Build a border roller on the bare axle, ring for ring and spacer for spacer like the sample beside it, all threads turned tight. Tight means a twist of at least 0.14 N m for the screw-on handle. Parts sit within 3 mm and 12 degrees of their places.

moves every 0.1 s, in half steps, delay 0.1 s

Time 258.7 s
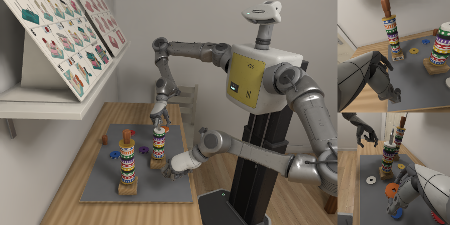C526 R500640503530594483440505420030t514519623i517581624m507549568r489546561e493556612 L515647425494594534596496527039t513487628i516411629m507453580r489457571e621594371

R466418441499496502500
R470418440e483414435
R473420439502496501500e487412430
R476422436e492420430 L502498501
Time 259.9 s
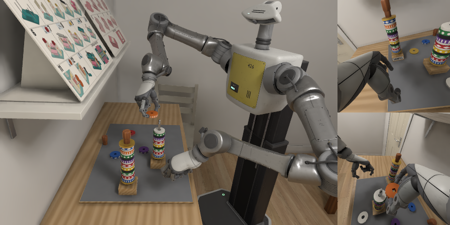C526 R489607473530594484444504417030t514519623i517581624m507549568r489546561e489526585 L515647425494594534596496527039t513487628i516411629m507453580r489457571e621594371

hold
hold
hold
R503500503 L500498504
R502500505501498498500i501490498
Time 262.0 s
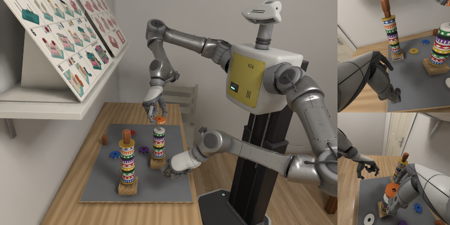C526 R497613468529594484443503418030t514519623i517581624m507549568r489546561e486535581 L515647425494594534596496527039t513487628i516411629m507453580r489457571e621594371

R501518503499502502500e495518496
R501520503
R501524503
R501528503498500499500
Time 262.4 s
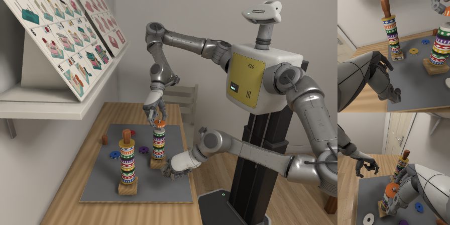C526 R497617468528594483443503418030t514519623i517581624m507549568r489546561e485539581 L515647425494594534596496527039t513487628i516411629m507453580r489457571e621594371

R501526503
R503520503
R503510503
R501504503
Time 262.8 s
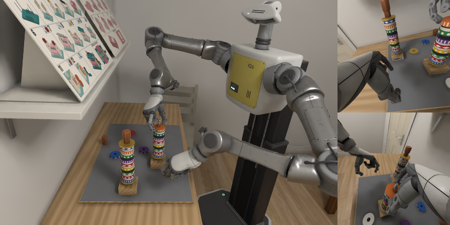C526 R497622468529594483443502418030t514519623i517581624m507549568r489546561e485544581 L515647425494594534596496527039t513487628i516411629m507453580r489457571e621594371

hold
hold
Rt502508499i501493499 L502498505500496500500
R501496503t500503500i500497500 L502500512500490500500
R503494503t500500501i500501500 L501502529498482499500
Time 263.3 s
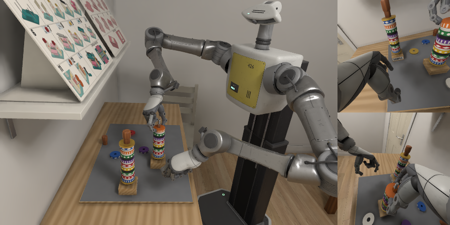C526 R497622468529594483443502418030t514519623i517581624m507549568r489546561e484544581 L515647426494594534596496529039t513487628i516411629m507453580r489457571e621596371

R500492504t500499501 L503506545498476499500
R489492511500504500500t500499501 L506510565500470500500
R474494517500508500500t500499502i500501500 L505512582500466500500e453584552
R456504523501516498500t499496504i500503502 L507514594500464500500e441590566
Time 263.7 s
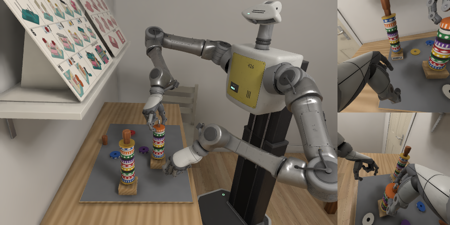C526 R495621469528594482441502419033t514517625i517583624m507549568r489546561e485543583 L516649435488594533589496546039t513487628i516411629m507453580r489457571e615610379

R441520528501524498500t498491506i500508507m500499504r500499503 L505516599500462500500e433594581
R432538529500530500500t499494504m500499506r500498506 L505522604498462499500e428594596
R427548526500534500500i500503504m500500506r500497507 L504526606498462499500e428588609
R423556525500536500500m500500507r500498507 L505530604498464499500e435580616
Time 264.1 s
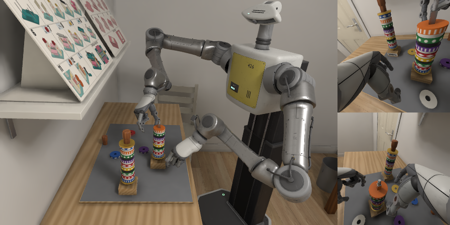C526 R483626474526594478428503431043t512510631i517591631m507547572r489545565e485549588 L516653455479594528573496568039t513487628i516411629m507453580r489457571e601629398

R424560521500536500500t501502499m500500506 L504534597500464500500e446570616
R425564519499536502500m500499505r500500503 L502532579500470500500
R426566517499536502500 L502530559500476500500
R427566514499536502500e500564485 L501522535498484499500
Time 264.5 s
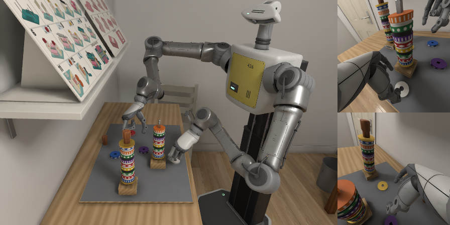C526 R466639478520594472413504451040t513512630i517590631m507547579r489543571e485562589 L516659473473594522555496584039t513487628i516411629m507453580r489457571e593641419

R428566512500538500500e500560478 L502516516498490499500
R434566508500536500500e502560475 L502508505
R441564506499534502500e503562471 L502502501502498501500
R455554505499528502500
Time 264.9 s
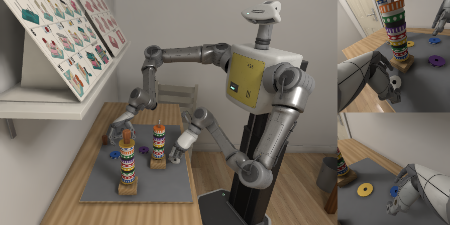C526 R450653481513594468403505475040t513512630i517590631m507547580r489543571e485574585 L516663477472594520549496587039t513487628i516411629m507453580r489457571e593642423

R469544502499524502500 L503498499500500500500
R483528500499516502500
R494516500501510503500
R501506498
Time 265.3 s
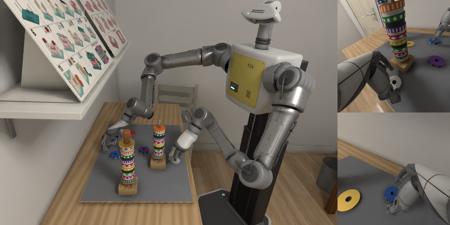C526 R444662482508594466401505490040t513512630i517590631m507547580r489543571e486580582 L516663477472594520549496587039t513487628i516411629m507453580r489457571e593642423

hold
hold
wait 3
R503496499 L503498497
hold
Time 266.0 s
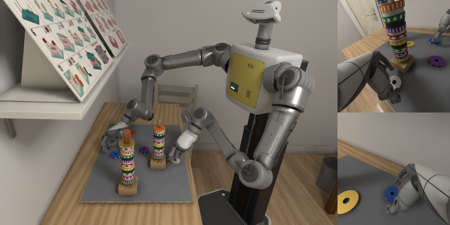C526 R444663481507594466401504491040t513512630i517590631m507547580r489543571e486581581 L516662476472594520549496587039t513487628i516411629m507453580r489457571e593642422

hold
R503498499
hold
L502502501t501498498i500502498
L503516499t501495495i500505495
L505530498i500505495
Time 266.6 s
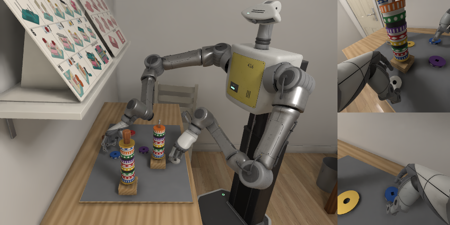C526 R444662481507594466401504491040t513512630i517590631m507547580r489543571e486581581 L516663476472594520549496587037t513486627i516413628m507453580r489457571e593642422

L505532498t501496496i500505496
L504524500i500505498e505500493
L503514499t500498499i500505499
L503508499t500498500i500505500
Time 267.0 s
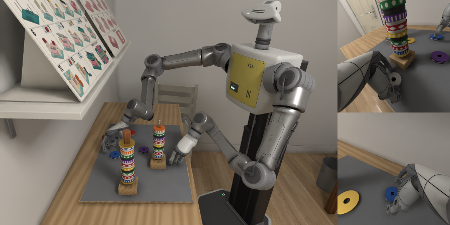C526 R444662481507594466401504491040t513512630i517590631m507547580r489543571e486581581 L516669476472594520549496587029t514482622i517420623m507453580r489457571e595643421

L503504499t500497500i500504500
L502502501t500500501i500500501
Lt500497500i501503499m500500499r500500499
L502500501t500496500i501504499m500500497r500500497
Lt500495499i500505499m500500496
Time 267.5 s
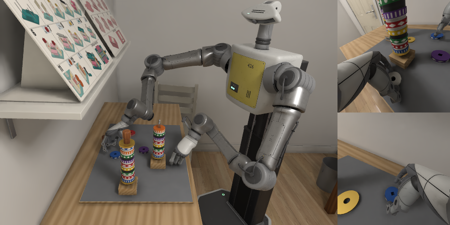C526 R444662481507594466401504491040t513512630i517590631m507547580r489543571e486581581 L516670476472594520549496587027t515480622i517422623m507453579r489456571e596643421

L502498501t500495499i500505499r500500497
L502496501t500495499m500500497r500499497
hold
L502494501i501505499
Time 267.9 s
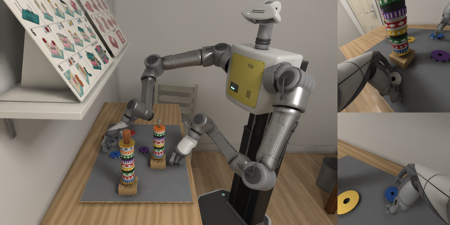C526 R444662481507594466401504491040t513512630i517590631m507547580r489543571e486581581 L516669476472594520549496587025t515479622i517423623m507453575r489456566e595643422

L503494499
L503490499t500494499i501505499m500500499r500500499
L503488499t500493499i500506499m500499498
L503482497500506500500t500492499i500507499r500499498
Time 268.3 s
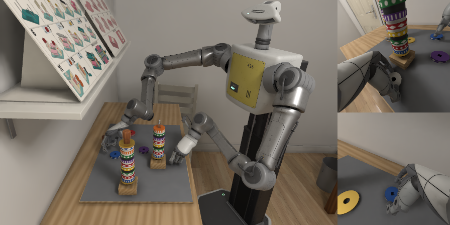C526 R444662481507594466401504491040t513512630i517590631m507547580r489543571e486581581 L516668476472594520549496587025t515479622i517424623m507453574r489455565e595643422

L504474491500512500500t501492499i501508498m500499497r500499498
L505464476500518500500t500493499i501507498m500500497r500499497
L507454462500524500500t500495499i501505498m500500497e506464433
L502448447500532500500t500495499m500500499e509448413
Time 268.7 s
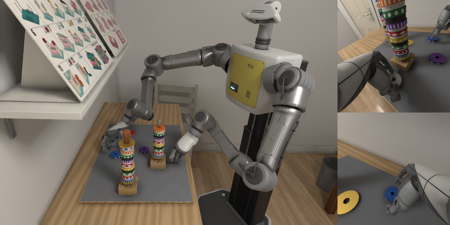C526 R444662481507594466401504491040t513512630i517590631m507547580r489543571e486581581 L517662473474594523557496582024t515479622i517424624m507452570r489454562e596639413

L496442440500536500500t500495499e513436406
L488442439500538500500t500495499r500500501e512428408
L480440444500538500500e509422413
L473438450500538500500t500494499
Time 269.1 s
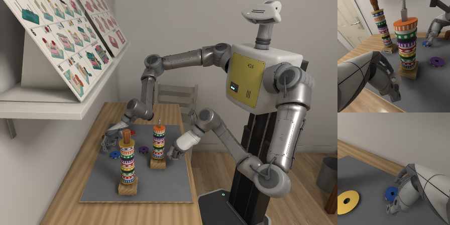C526 R444662481507594466401504491040t513512630i517590631m507547580r489543571e486581581 L515651461481594528576496565025t515479622i517424623m507452570r489454562e598625395

L469436455502538501500t501493499i501507498m500500499r500500499
L466436462502538501500t501492499i501508498r500499498
L462434472500538500500t501491498i501509497
L460430482500538500500t500490498i501510497m500500499
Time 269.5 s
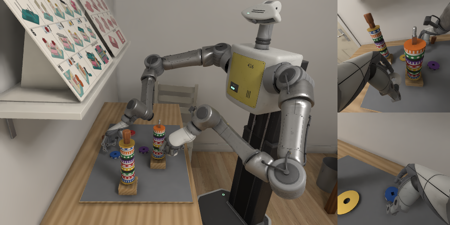C526 R444662481507594466401504491040t513512630i517590631m507547580r489543571e486581581 L509638453490594533591496541024t515479622i517424624m507452569r489454561e597608383

L459426490500538500500t501490498e468416467
L460422503502538501500t501490498e459420479
L460422514502538501500t501490498e453426489
L466422525500536500500t501490498r500500499
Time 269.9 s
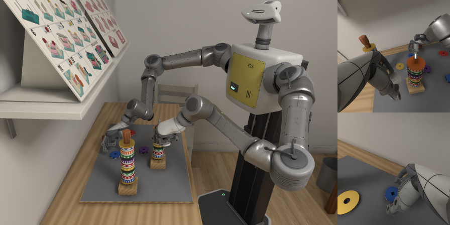C526 R444662481507594466401504491040t513512630i517590631m507547580r489543571e486581581 L501623451499594534599496514024t515479622i517424624m507452568r489453561e589592378

L471422534500534500500
L480434537500530500500t500491498i501509497
L489450532502526501500t500492499i501508498m500499499
L498470521502518501500t500493499i501507498
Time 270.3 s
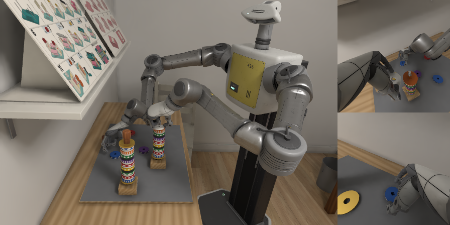C526 R444662481507594466401504491040t513512630i517590631m507547580r489543571e486581581 L495609458507594533599495491024t515479622i517424624m507452568r489453560e580581379

L500486511500510500500t500495499i500505499m500500501r500500501
L500494504t500495499
Lt500495499m500501502r500501502
Li501505498
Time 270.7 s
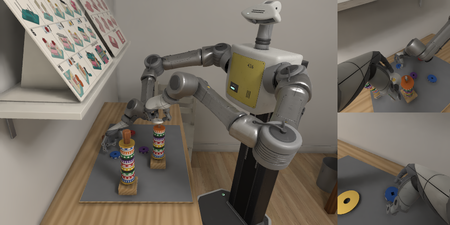C526 R444662481507594466401504491040t513512630i517590631m507547580r489543571e486581581 L495606460510594533599495484024t515479622i517424624m507452569r489454561e578579379

hold
hold
hold
L507500516510500502500
L509502530518500503500
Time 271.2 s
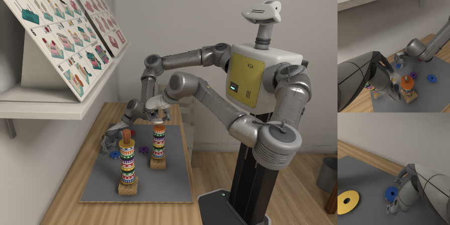C526 R444662481507594466401504491040t513512630i517590631m507547580r489543571e486581581 L495606460509594533599496484024t515479622i517424624m507452569r489454562e579580379

L511502537523500503500
L511502537523500501500
L510502528519500501500
L508504518513500501500
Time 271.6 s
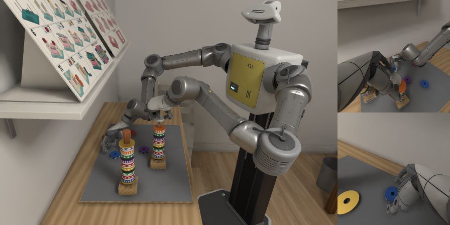C526 R444662481507594466401504491040t513512630i517590631m507547580r489543571e486581581 L496607468509587548599499484024t515479622i517424624m507452569r489454562e581587381

L503508508
L503514503
L502518501
L502520501
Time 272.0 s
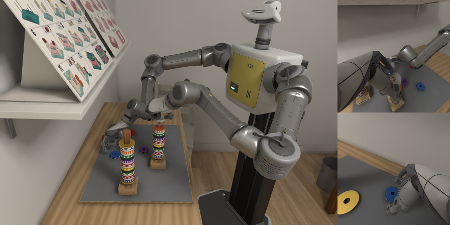C526 R444662481507594466401504491040t513512630i517590631m507547580r489543571e486581581 L497609470508586551599500484024t515479622i517424624m507452569r489454562e582590381

L502520501
L504518502
L504518502
L502520501
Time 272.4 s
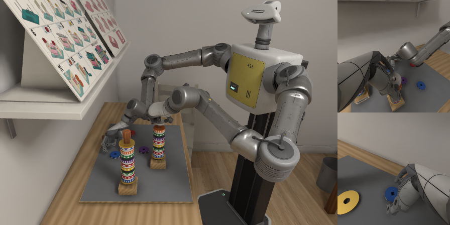C526 R444662481507594466401504491040t513512630i517590631m507547580r489543571e486581581 L497613470508586551599500484024t515479622i517424624m507452569r489454562e583593382

L502522501
L502520501
L502512501
hold
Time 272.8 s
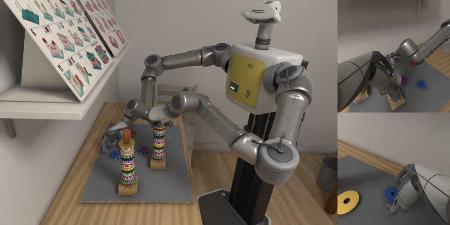C526 R444662481507594466401504491040t513512630i517590631m507547580r489543571e486581581 L497618470508586551599500484024t515479622i517424624m507452569r489454562e583596382

hold
hold
hold
R502516501t501501498i500499498 Lt500497499i500503499m500500501
R502532501t501504495i500495495 L504496502t500499500i500501500
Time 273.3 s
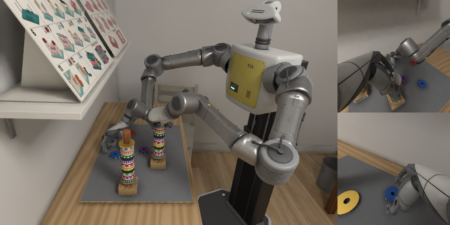C526 R444663481507594466401504491040t513512629i517589631m507547580r489543571e486582581 L497618470508586551599500484024t515479622i517424624m507452570r489454562e583596382

R502534501t501504495i500495495 L502494501t500501500i500499500m500500499
R502522501t501504496i500495495e503514488 L501490498m500500499
R502512501t501503497i500496497 L501488487t500502500i500499500
R502504501i500496498 L500490474t499504501i499495500m500501504r500501503
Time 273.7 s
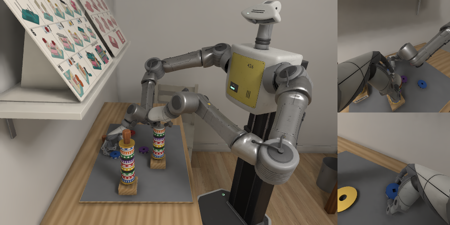C526 R444669481507594466401504491032t514517623i517583624m507547580r489543571e487585580 L497617469508586551599500484026t515479622i517423624m507452569r489454562e584594382

Rt500499503i500499500 L502500453497502501500t499507504i499491502m500500506r500501506
Rt499503504i500496500m500500499r500500499 L505514439496504500500t498509507i499489506m500501508r500501506
R502500501t500508502i501492499m500500497r500500497 L516538433491504501500t499506505m500500506r500501505
Rt500510500i501490498m500500496 L524558436487504499500t500502501m500500505r500501504
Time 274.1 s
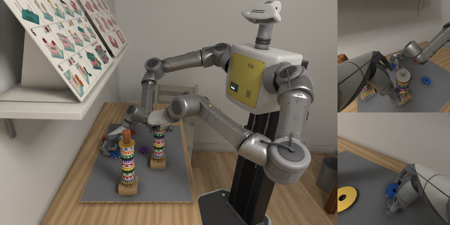C526 R444669481507594466401504491031t514517626i517581624m507547578r489543570e487585580 L498620457509587548598500482040t513488629i516412629m507453577r489456568e590592377

R502502501t500510499r500500497 L533572440486506498500t500500499
R503496499t501512496i502489497m500500497r500500497 L535574445485506500500t500499500
R505484498500496500500t501512496m500500497r500500497 L537574450485506500500t500499500
R510466497500490500500t501512496m500500497r500501497 L540568456487506499500
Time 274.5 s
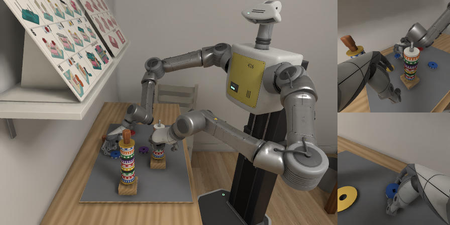C526 R444668481508594467401504490029t514518624i517581624m507547574r489543566e487584580 L504636445511592538598498478039t513487628i516411630m507453580r489456571e600594374

R519444495500482500500t501511497m500500497r500501497 L535556462491504501500
R532426491500474500500t501511498m500500497r500501497e488442513 L528544473493504501500e526502493
R546414488498468499500t501510498i501489497m500500497r500501497e489426517 L518530482494502500500
R557408487498464499500t501510499m500501497e490420513 L511518489
